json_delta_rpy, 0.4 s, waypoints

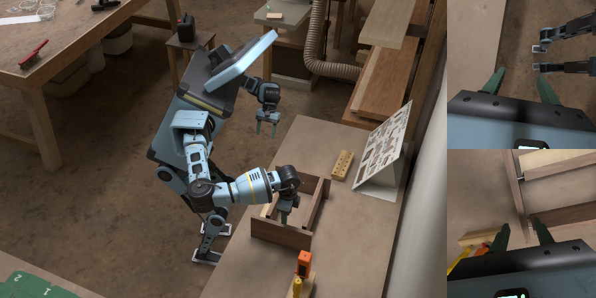R 462 -483 975, 1 0 -100, 20 98 0, 50. L 307 110 858, -8 -36 -93, -97 24 -1, 66. Base. Camera 499 -1557 2312, -18 71 -68, 98 19 -5

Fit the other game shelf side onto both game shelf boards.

{"right": {"position": {"x": -17.3, "y": 4.9, "z": -63.1}, "rotation": {"roll": 0.0, "pitch": -0.1, "yaw": -0.5}}, "left": {"position": {"x": 0.4, "y": 0.2, "z": 0.0}}, "base": {"forward": 0.2, "left": 0.0, "turn_left": 0.0}}
